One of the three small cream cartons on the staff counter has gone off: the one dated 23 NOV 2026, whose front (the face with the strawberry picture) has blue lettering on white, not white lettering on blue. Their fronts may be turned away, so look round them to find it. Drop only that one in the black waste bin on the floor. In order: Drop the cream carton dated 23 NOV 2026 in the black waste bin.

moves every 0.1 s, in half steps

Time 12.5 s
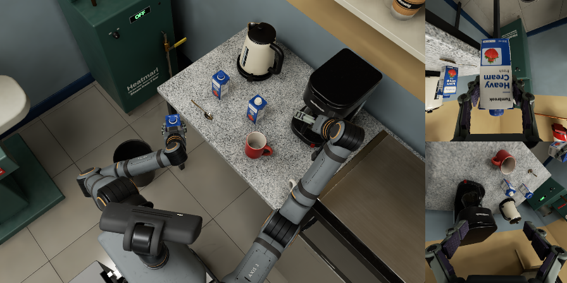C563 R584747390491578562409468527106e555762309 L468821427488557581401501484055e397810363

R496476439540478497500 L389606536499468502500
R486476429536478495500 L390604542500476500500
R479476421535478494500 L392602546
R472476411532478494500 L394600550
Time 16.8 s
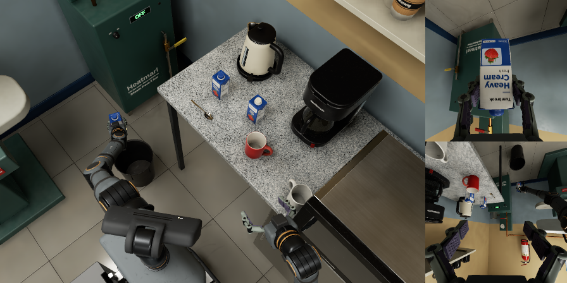C563 R541759326468558575408500461106e572802261 L387901477473557577406501467055e403815370

R501564496e496564495 L500560497e512562504
R501570496e496568489 L500566497e519566505
R501566496e498566493 L501562498e512564504
R502564494e497564498 L500560497e508564503
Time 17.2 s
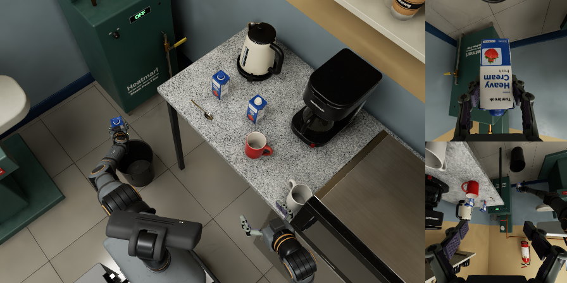C563 R542769326468558575408500461106e572812259 L387912477473557577406501467055e405825371

R499562494e499564502 L501558498e504562501
R499562494e498564503 L500558497e504562501
R499560494e498562503 L500558497e504562501
R501556496e498560506 L500554497e498560499
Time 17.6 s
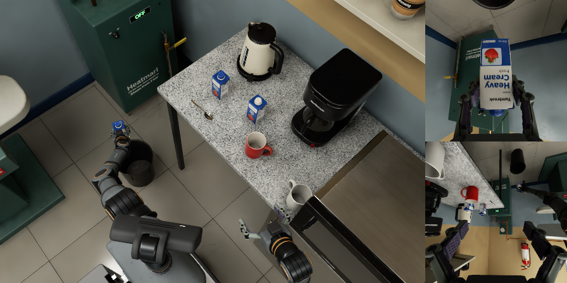C563 R541779326468558575408500461106e571821259 L387921477473557577406501467055e405834371

R501558496e499560504 L500554497e500560500
R501556496e500560507 L500552497e498558499
R501558496e498562503 L500554497e502560501
R501558496e499560504 L500554497e502560501
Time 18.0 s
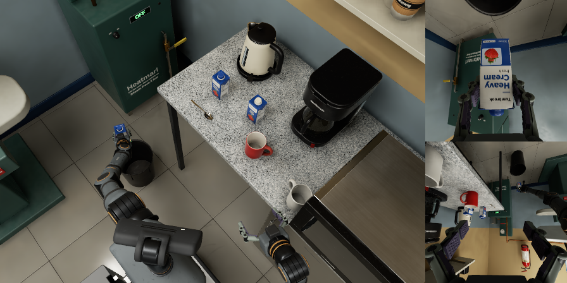C563 R542787326468558575408500461106e571830259 L387929477473557577406501467055e405843371

R501556496e499560504 L500554497e500560500
R501556496e500558507 L500552497e498558499
R499556494e500558507 L500552497e498558499
R499558494e499560502 L501554498e502560501
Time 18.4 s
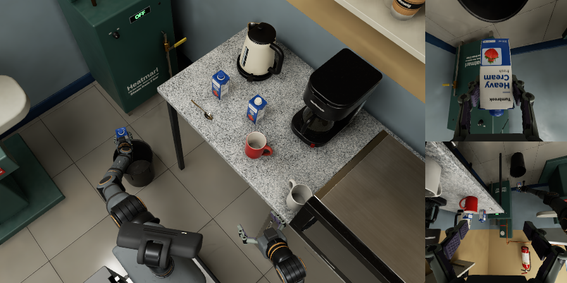C563 R542796326468558575408500461106e572839259 L387939476473557577406501467055e405852371

R499558494e499560502 L501554498e502560501
R501558496e499560504 L501554498e502560501
R501556496e498560506 L500552497e498558499
R501558496e498560503 L500554497e502560501
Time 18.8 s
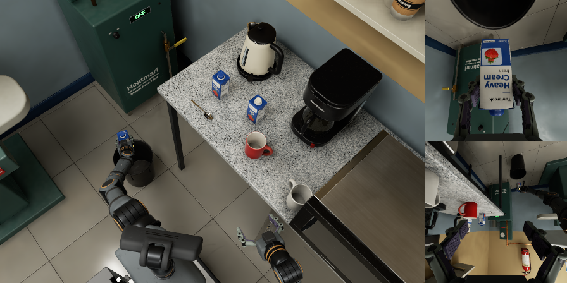C563 R542805326468558575408500461106e572848259 L387948476473557577406501467055e405861371

R501558496e499560502 L500554497e502560501
R501556496e499560504 L501554498e500558500
R501558496e499560504 L501554498e500560500
R501560496e499562504 L500556497e502560501
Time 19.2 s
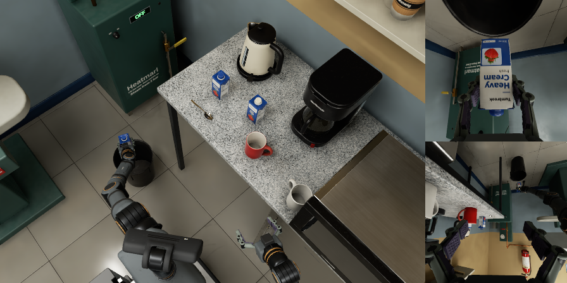C563 R542814326468558575408500461106e572857259 L387957476473557577406501467055e405870371

R501558496e498560506 L498554499e500560500
R501560496e499562502 L500556497e502562501
R501558496e499562504 L501556498e502560501
R501558496e499560504 L501554498e500560500
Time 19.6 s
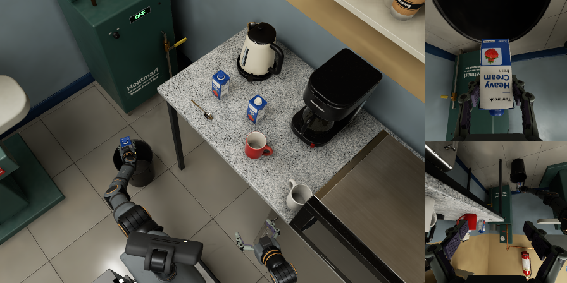C563 R542824326468558575408500461106e572866259 L387966476473557577406501467055e405879371

R499558494e499562504 L501554498e500560500
R499558494e499560504 L500554497e500560500
R499558494e499560504 L500554497e500560500
R501558496e498560506 L500552497e500560500
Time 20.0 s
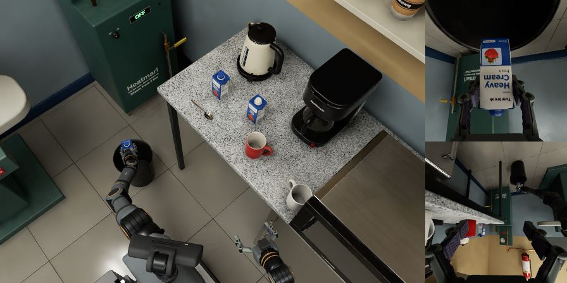C563 R542831325468558575408500461106e572875259 L387974476473557577406501467055e405888371

R501558496e499560504 L501554498e502558501
R501558496e498560506 L500554500e502560501
R500554497e500560510 L500552500e496558499
R500548497e501556518 L500546497e485556496
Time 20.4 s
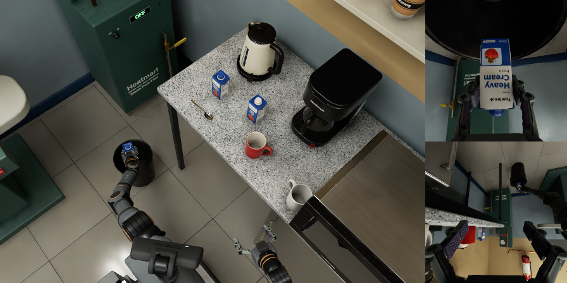C563 R542841325468558575408500461106e572884259 L387984476473557577406501467055e405897371

R500540497e501546518 L500536497e484548495
R501532496e502536514 L501526498e488536496
R501522496e500526507 L501518498e497526500
Re499516504 Le502516501
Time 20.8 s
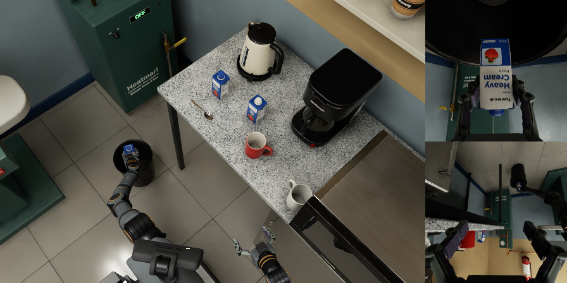C563 R542846326468558575408500461106e572890261 L387989476473557577406500467055e403903370

R501506496
hold
hold
hold
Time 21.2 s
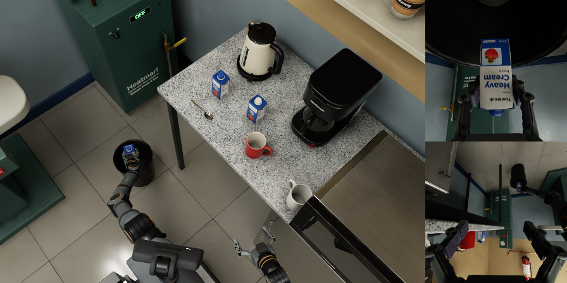C563 R542847325468558575408500461106e572891261 L387989476473557577406501467055e403904370

L498498499500500500535
hold
hold
hold
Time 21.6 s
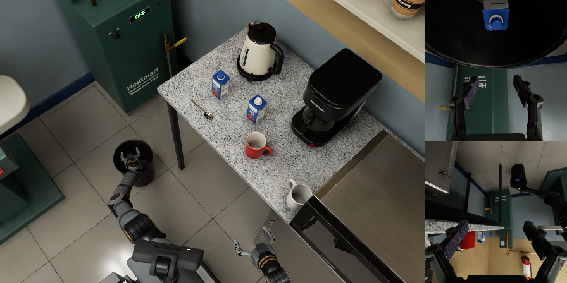C563 R542847325468558575408500461106e572891261 L387989476473557577406500467079e403904370

hold
hold
L501492498
L500464497502500501500
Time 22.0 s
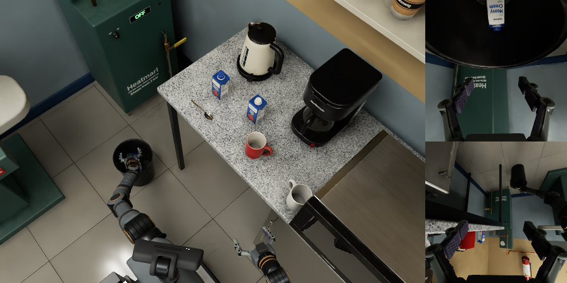C563 R542847325468558575408500461106e572891261 L387989476473558577406501467090e403904370

L500432493
L503396482
L511378468
L517384458
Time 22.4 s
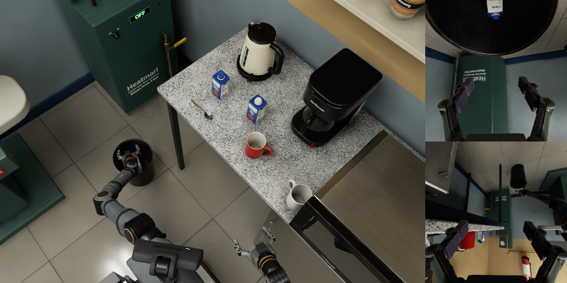C563 R542847325468557575408500461106e572891261 L387974474472556578406500466090e389893369

L521400453
L520424455
L519452465e549340610
L517478475e556398585
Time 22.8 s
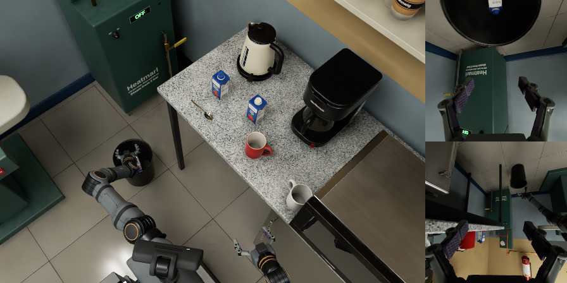C563 R542847325468557575408500461106e572891261 L389962469473556578405500467090e385865381

Le541452549
hold
hold
hold
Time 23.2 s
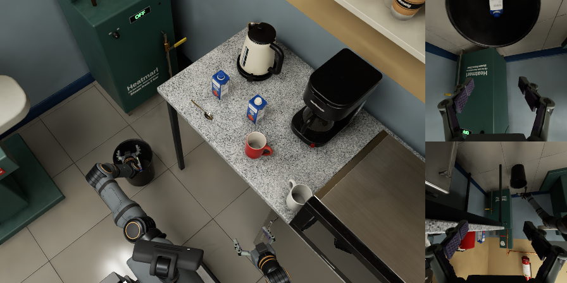C563 R542847325468558575408500461106e572891261 L391962467473557578406500467090e390859387

L500496497
hold
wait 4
L498496499
Le508494506
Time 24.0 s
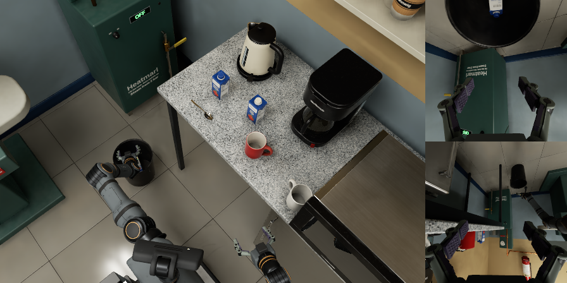C563 R542847325468558575408500461106e572891261 L390962467473557578406500467090e390859387

hold
hold
hold
hold
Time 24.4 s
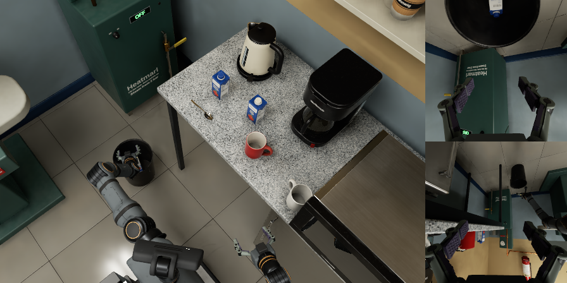C563 R542847325468558575408500461106e572891261 L390962467473557578406500467090e391858388

hold
hold
hold
hold
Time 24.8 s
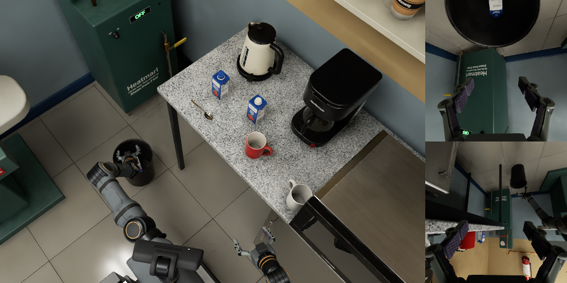C563 R542847325468558575408500461106e572891261 L390962467473557578406500467090e391858388

hold
hold
hold
hold
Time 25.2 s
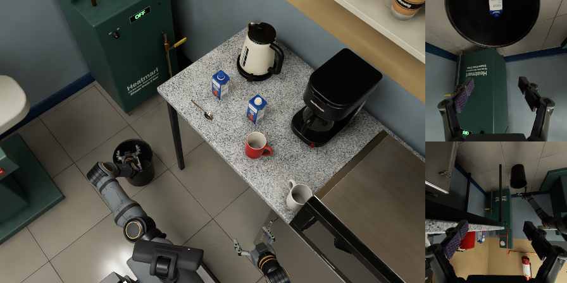C563 R542847325468558575408500461106e572891261 L390962467473557578406500467090e391858388

done
